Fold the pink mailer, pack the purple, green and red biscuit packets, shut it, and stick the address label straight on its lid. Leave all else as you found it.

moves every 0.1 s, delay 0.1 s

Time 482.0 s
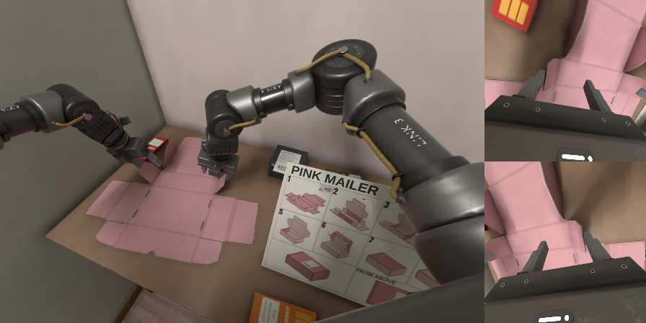C545 R478626363480593531595526482063e546537343 L420626374529593521595474482068e384544302

R485500504502500513475 L514500498497500487470
R485504504502500512500 L514505498497500488500
R485509503502500511486 L515509497498500489486
R485513503502500510500 L516513497498500490500
R485517504501500507500 L516516497498500492500
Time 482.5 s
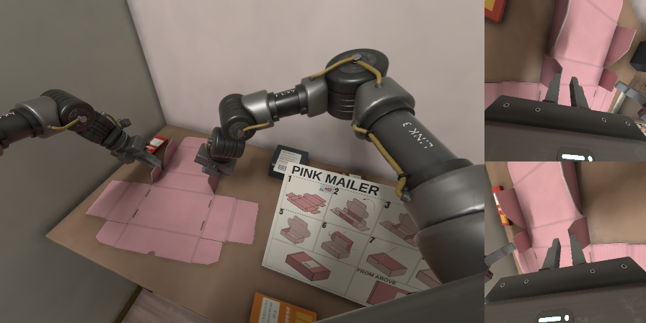C545 R470626364460585534587547483019e554543345 L428626372549585517587454483020e381550300

R485522504500500504500 L515521497
R486520503 L514520499500500498500
R489519501 L512519498e504511503
R493518501 L508518498e504509502
R496519500 L504518499
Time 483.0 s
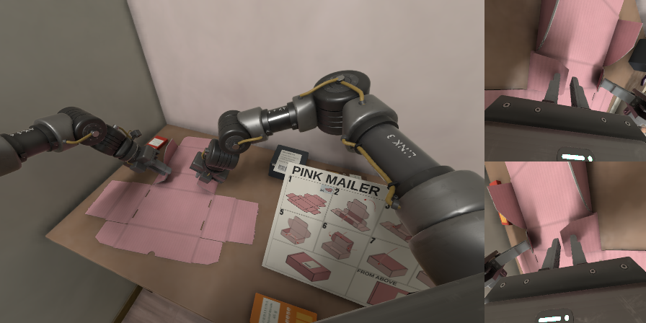C545 R465635365458584534585550483020e551550344 L435635371552584516585450483020e383556301

R498514500 L501515500
R500508500
L500502500
hold
hold
